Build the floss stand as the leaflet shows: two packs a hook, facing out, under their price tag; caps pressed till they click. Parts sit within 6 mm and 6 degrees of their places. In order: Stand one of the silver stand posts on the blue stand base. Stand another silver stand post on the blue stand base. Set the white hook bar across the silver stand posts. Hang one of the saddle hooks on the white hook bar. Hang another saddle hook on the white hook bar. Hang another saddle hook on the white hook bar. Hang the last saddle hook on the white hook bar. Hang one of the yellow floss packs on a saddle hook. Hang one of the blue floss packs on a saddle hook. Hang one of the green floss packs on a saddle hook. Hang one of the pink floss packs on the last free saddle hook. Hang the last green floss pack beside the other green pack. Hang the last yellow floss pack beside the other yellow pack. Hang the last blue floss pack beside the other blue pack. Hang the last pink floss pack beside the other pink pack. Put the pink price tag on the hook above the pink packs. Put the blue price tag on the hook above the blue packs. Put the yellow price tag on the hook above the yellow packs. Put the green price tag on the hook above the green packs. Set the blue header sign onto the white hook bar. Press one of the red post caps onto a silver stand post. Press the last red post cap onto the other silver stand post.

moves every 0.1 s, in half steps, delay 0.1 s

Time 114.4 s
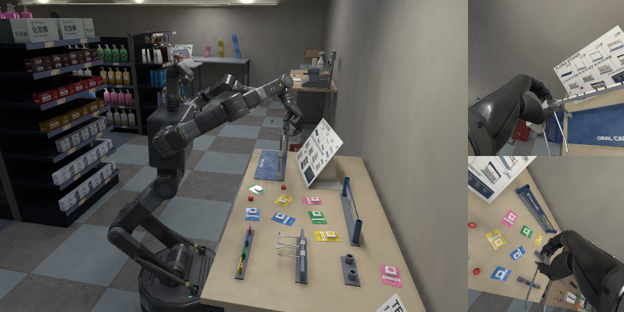C524 R563619586464586463593527473014t514531624i523560625m506560626r490543556l478541551e501583552 L536619709542591506410542487014t515469624i524440625m506440625r490458556l478459551e447623751

B505558512
B505555512
B505552512
B505548511
B504545510
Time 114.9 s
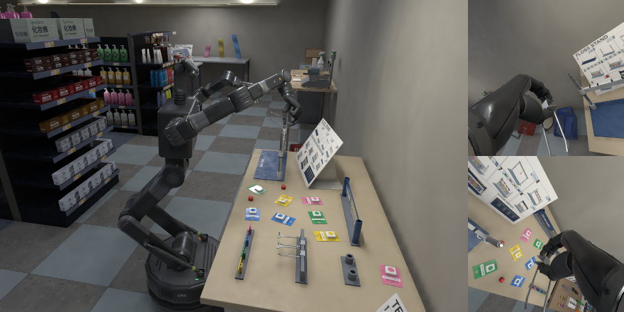C524 R568619622466586461594527477014t514531624i523560625m506560626r490543556l478541551e507583586 L535619744541591508411542483014t515469624i524440625m506440625r490458556l478459551e444623782

B503541509
B503537508
B503532507
Lt500488496m500506498r500499500 B503528506
B502522505
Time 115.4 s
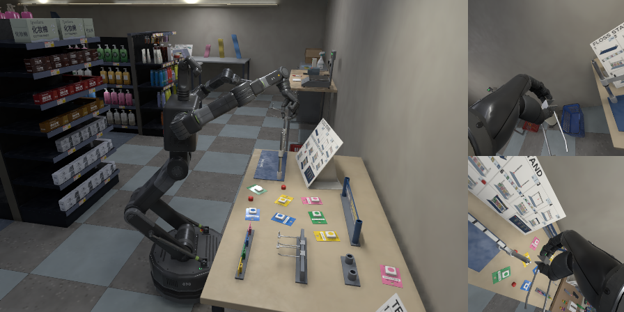C524 R570619646467586460594527480014t514531624i523560625m506560626r490543556l478541551e511583609 L533619767541591509412542480014t515469624i524440625m506440625r490458556l478459551e441623803

B502517504
B501512503
B501507501
hold
hold
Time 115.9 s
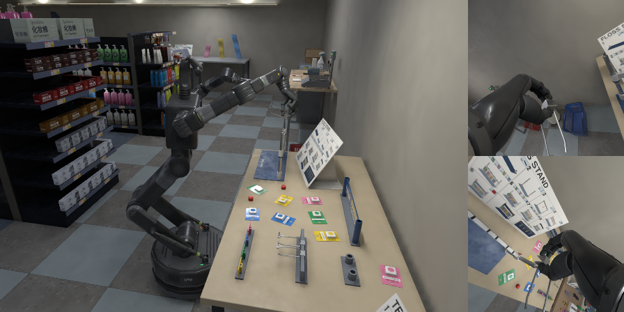C524 R570619654468586460594527481014t514531624i523560625m506560626r490543556l478541551e512583618 L533619775541591509412542479013t515469624i524440625m507440626r490457556l478459551e440623812

hold
hold
hold
R497524500
R497554497
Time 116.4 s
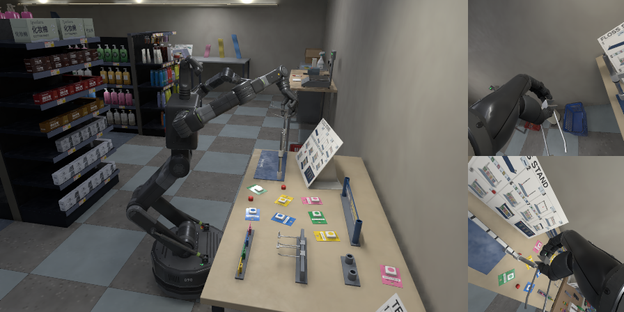C524 R570619654468586460594527481014t514531624i523560625m506560626r490543556l478541551e512583619 L533619775541591509412542479013t515469624i524440625m507440626r490457556l478459551e439623812

R498584496500502503500
R498598496 L499496494
R498604499501502506500e518542491
R498598499
R497576500
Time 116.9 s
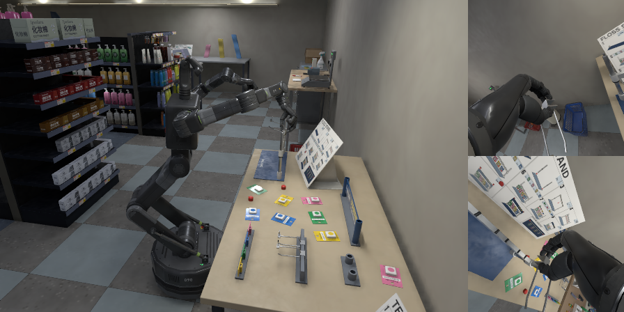C524 R570642654465585460593530480014t514531624i523560625m506560626r490543556l478541551e516592615 L533619774541591509412542479013t515469624i524440625m507440626r490457556l478459551e440623812

R496552499
R497524497500500500500
hold
hold
R498498499t501511497m500493497
R500502497
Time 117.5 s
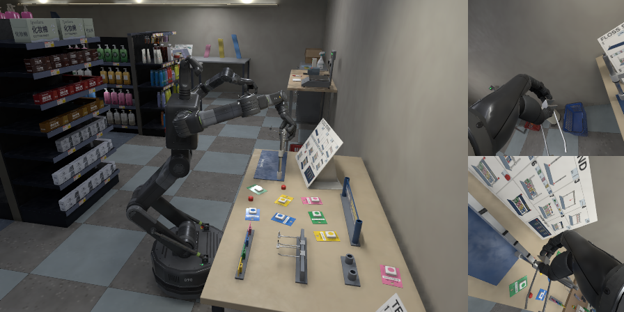C524 R570652654464584460593530480014t514531624i523560625m506560626r490543556l478541551e518597614 L533619775541591509412542479013t515469624i524440625m507440626r490457556l478459551e440623812

R498506496
R498508496
R498510496
R498510496
R498510496500498500500
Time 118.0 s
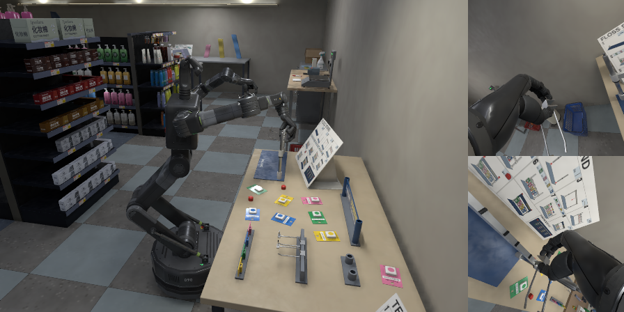C524 R570654654464584460593530480014t515531624i523560625m507559625r490543556l478541551e518598614 L533619775541591509412542479013t515469624i524440625m507440626r490457556l478459551e440623812

R498508496
R498510496
R497510497
R498510499
R496508499 Lt501489497i499504499
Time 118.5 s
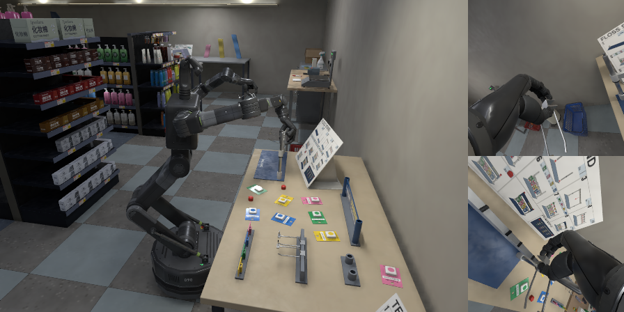C524 R570657654465584459593530481014t515531624i523560625m507559625r490543556l478541551e519600613 L533619775541591509412542479013t515469624i524440625m507440626r490457556l478459551e440623812

R493506499500500497500
R490504500499500494500
R487502500498500483500
R487504500496500473500e495484491
R487506500494500469500e494482492
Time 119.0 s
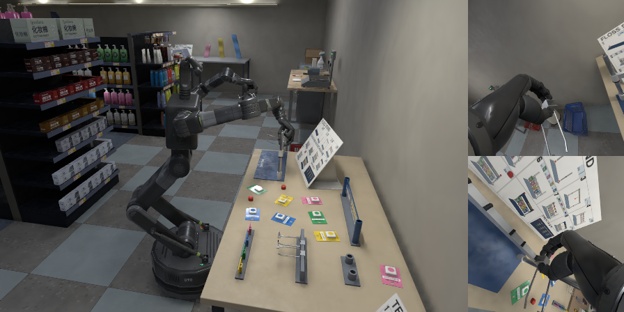C524 R569659654471586459596522481014t515531624i523560625m507559625r490543556l478541551e519600612 L533619775541591509412542479014t515469624i524440625m507440625r490457556l478459551e440623812

R490508500494500472500e496486499
R493508499495500478500e497492500
R496510499497502485500e499498502
R496510499497500487500e502504504
R497510497
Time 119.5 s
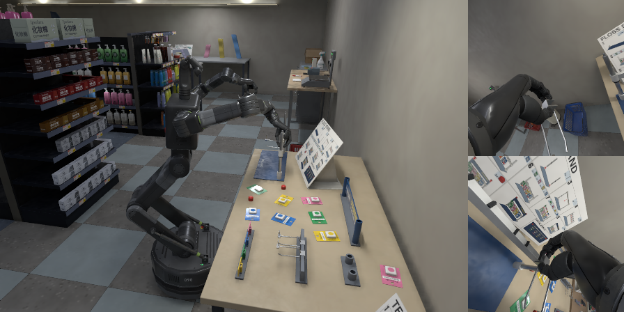C524 R568662654489589455598502480014t515531624i523560625m507559625r490543556l478541551e518597611 L533619775541591509412542479014t515469624i524440625m507440625r490457556l478459551e440623812

R497510497500500497500
R500510497
hold
hold
hold
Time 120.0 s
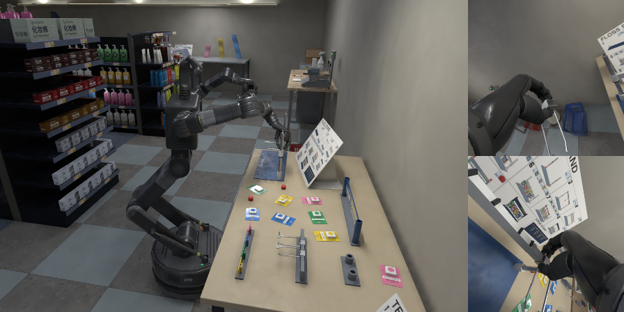C524 R568664654491589454598499480014t515531624i523560625m507559625r490543556l478541551e518598611 L533619775541591509412542479014t515469624i524440625m507440625r490457556l478459551e440623812

hold
hold
R500500497
R500502497
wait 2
Rt500506499i500498500m500496499
Rt501500500i500500501m500499500
Rt500499500i500501500m500501500
Rt500499500i500502500m500502500
Rt500498499i500503499m500503499
Rt500498500i500503500m500503500
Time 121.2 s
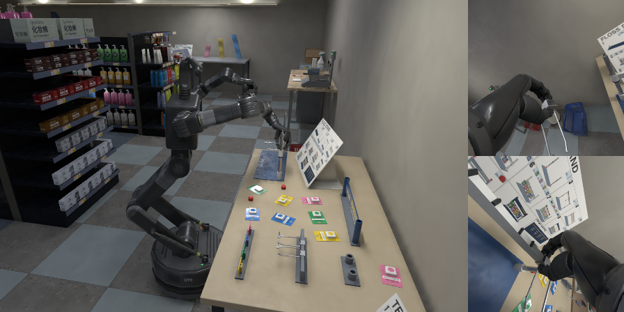C524 R568665654491589454598499480017t514529624i523561626m507560626r490543556l478541551e518599611 L533619775541591509412542479014t515469624i524440625m507440625r490457556l478459551e440623812

Rt501492500i500508500m500509500r500498504l500499503
Rt501492500
Rt501492500r500498507l501498506 Lm499507497
Rt500498500l501499504
R499484504t500502500l500500502 L511496483498504506500
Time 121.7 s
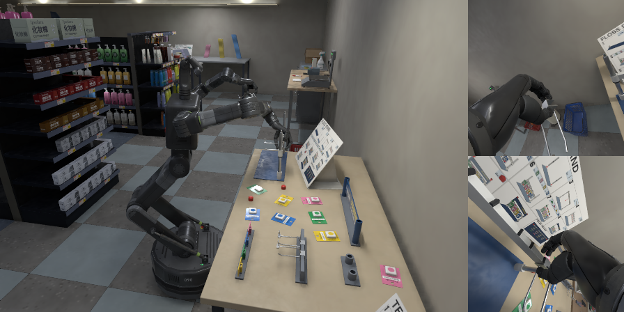C524 R568665654491589454598499480034t515521624i523569626m507570625r490541560l478540554e518599611 L533619775541591509412542479014t515469624i524440625m506440625r490457556l478459551e440623812

R502460517i500501500r500500502l500500502 L535496457492508516500
R506428528t500503500r500500502 L561496428488516527500
R506402528l501499503e486456527 L578498408492520535500
R498386506r500500502l500500502e478444508 L583496395500524538500
R484378469l500500501e469436475 L584494388507528539500e647460408
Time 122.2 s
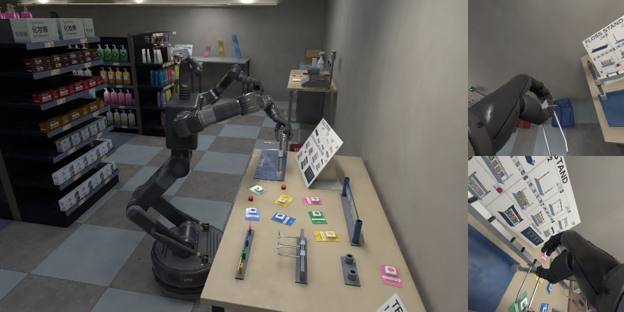C524 R569653659491589454598500480032t515523624i523570626m507570625r490541565l479539558e517594614 L543619763526597500404526486014t515469624i523440625m506440625r490457556l478459551e468630804

R474384434 L582494387516530537500e616432409
R467388417 L582494387526528534500e599416400
R465406404 L580506390533526532500e590428387
R462434392 L578526396537526528500
R460460382e440478399 L569556406538522520500
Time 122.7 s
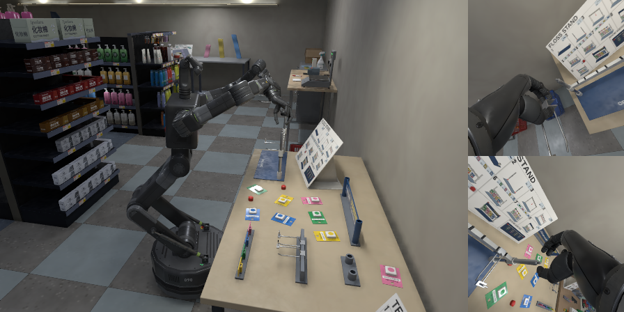C524 R563625644492589455598499480032t515523624i523570626m507570625r490541566l478539559e507579600 L564619735493599514401492511014t515469624i523440625m506440625r490457556l478459551e500614779

R456482374e432492393 L556586422537518512500
R451490370e431508389 L545608436533512507500
R452494373e432522390 L537610448527510504500
R452496373e428534395 L531604456523508503500
R455498372e425544402 L524582468517508501500
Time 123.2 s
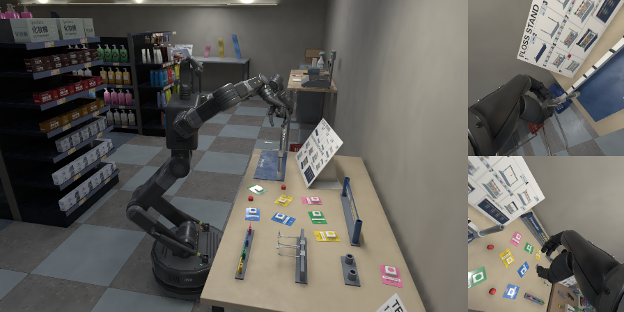C524 R553619612492589455598499480032t515523624i523570626m507570625r490541566l478539559e491578572 L578640717484588544406473519014t515469624i523440625m506440625r490457556l478459551e512616755

R460498387e431546417 L514552480511506499500
R467498411 L505522494
R477496445 L500504503500500500500
R488496477
hold
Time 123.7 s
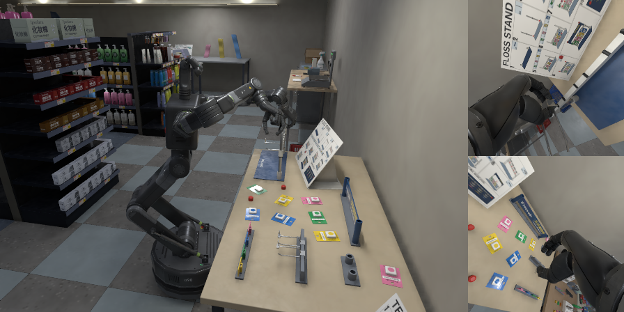C524 R544620586491589455598499480032t515523624i523570626m507570625r490541566l478539559e475589553 L581652712485584553407471520014t515469624i523440625m506440625r490457556l478459551e514620748

hold
hold
Lt499489497m500507497
hold
R496496505 L497498503
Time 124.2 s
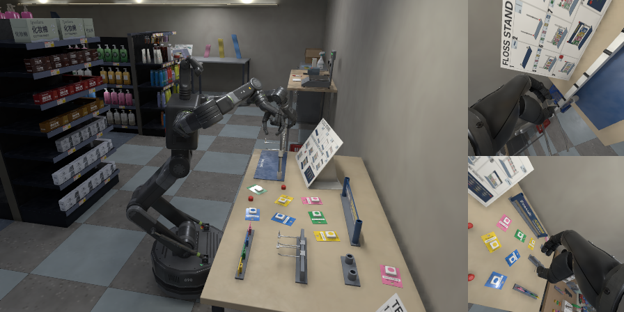C524 R544620585491589455598500480032t515523624i523570626m507570625r490541566l478539559e474589552 L582652712485584553407470520014t515469624i523440625m506440625r490457556l478459551e514620748

hold
R498496506
L497498503
hold
hold
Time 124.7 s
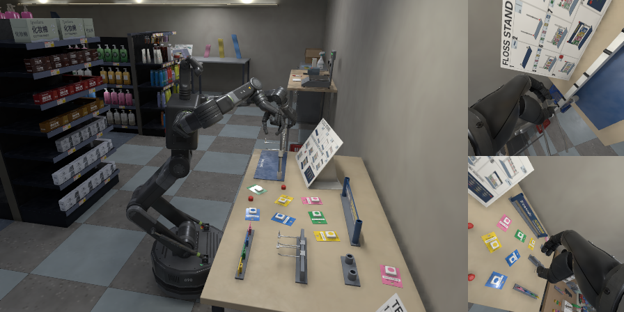C524 R544619586491589455598499480032t515523624i523570626m507570625r490541566l478539559e475589552 L582652713485584552407471520014t515469624i523440625m506440625r490457556l478459551e514620748

hold
L497502503
L497506503
L497508500499502502500
L497508500
L497508500
L499510502
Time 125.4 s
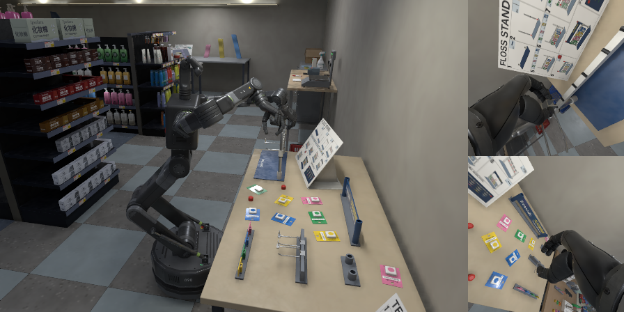C524 R544619586491589455598499480032t515523624i523570626m507570625r490541566l478539559e475589552 L581654712485584552407470521014t515469624i523440625m506440625r490457556l478459551e514622749

L499510502
L497510503
L496510502
L496510502
L496510502
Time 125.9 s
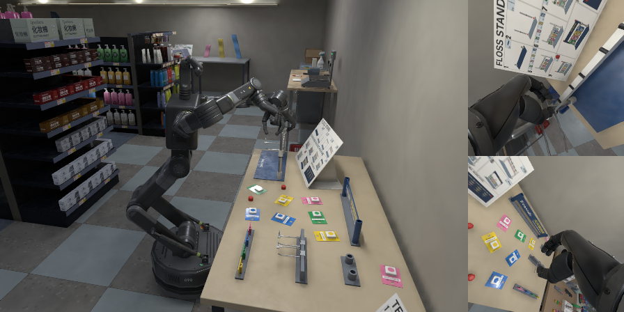C524 R544619586491589455598499480032t515523624i523570626m507570625r490541566l478539559e475589552 L581657712485584552407470521014t515469624i523440625m506440625r490457556l478459551e514623749

L493506505
L491502505498502496500
L488502505495502483500e492508532
L487504503494500472500e486512545
L487508503494500469500
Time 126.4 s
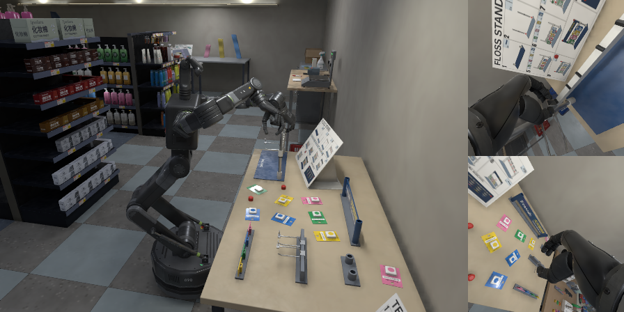C524 R544619586491589455598500480032t515523624i523570626m507570625r490541566l478539559e475589552 L580659713489585551406474522014t515469624i523440625m506440625r490457556l478459551e513625753

L490510502493500474500
L492508504495500478500
L495510503495500483500
L496512502497500487500
L496510502
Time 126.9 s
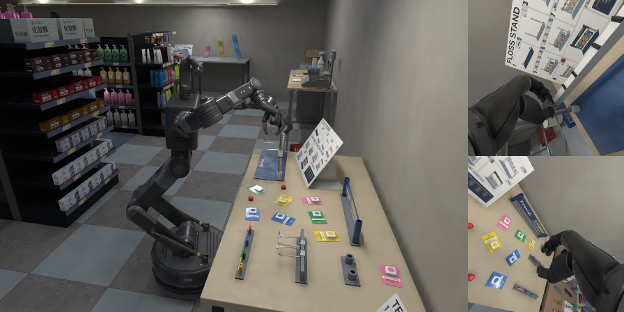C524 R544619586491589455598499480032t515523624i523570626m507570625r490541566l478539559e475589552 L579662713508588547403497523014t515469624i523440625m506441625r490457556l478459551e510630762

L496510502500500497500
L497508503
L499506502
hold
hold
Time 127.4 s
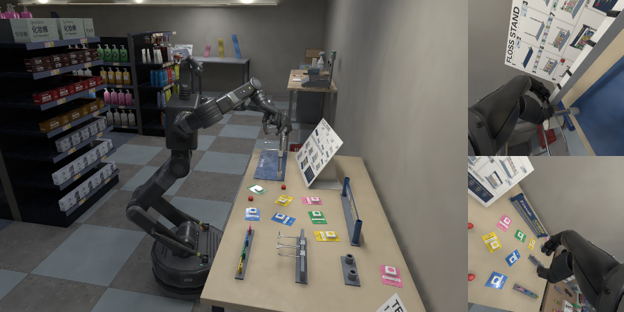C524 R544619586491589455598499480032t515523624i523570626m507570625r490541566l478539559e475589552 L579665713511588547403500523014t515469624i523440625m506440625r490457556l478459551e509632763

hold
Lt500494498i500502499m500504498
Lt500499500i500501500m500501500
Lt500501500i500499500m500499500
Lt500501500i500498500m500498500
L497498503t500502500i500497500m500497500
Lt500502500i500497500m500497500
Lt500507500i500492500m500491500r500501502l500501501
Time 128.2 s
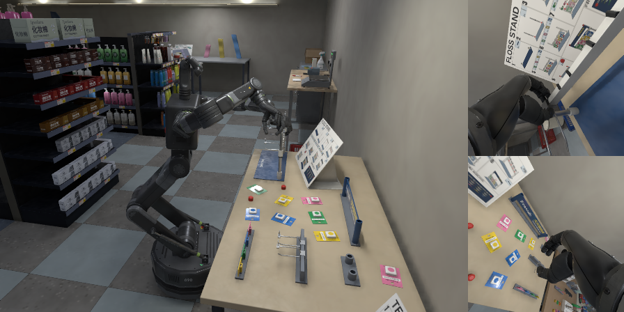C524 R544619586491589455598499480032t515523624i523570626m507570625r490541566l478539559e475589552 L579665713511588547403500523018t515471624i524438625m506438625r490457556l478459551e509632763

Lt500505500r500500504l501502505
Lr500501504l500501504
Lr500502506l501501506
R500506487503498500500 L497490497r500502505
R509526458508496499500 L495472488r500501504l501501504
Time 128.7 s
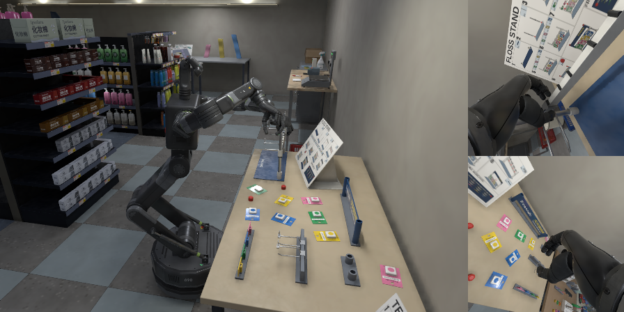C524 R544619586491589455598499480032t515523624i523570626m507570625r490541566l478539559e475589552 L579665713511588547403500523032t514477624i524430625m506430625r490458561l478460555e509632763

R515548427516492500500 L492454478r500500502
R520564403518490500500 L490440468t501500500r500500502
R523572392518490500500e445574457 L490440468
R526574389515492497500 L492446472
R526574392513496497500 L494462485
